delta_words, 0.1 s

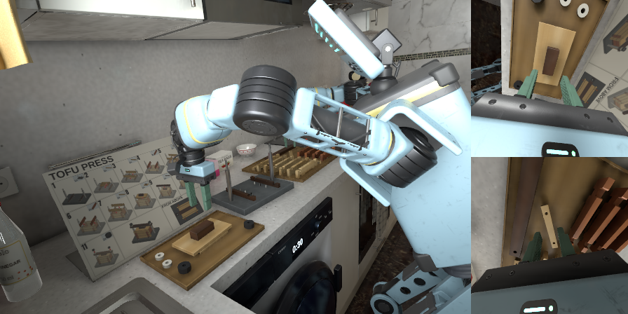R 237 391 1407, 0 100 0, 99 0 -14, 32. L -139 341 720, 0 100 -1, -79 1 61, 46. Base. Camera 459, -3 29 96, 99 11 0

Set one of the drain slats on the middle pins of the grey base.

R right 1 down 27 near 1 tipaway 0 L right 0 B500500500
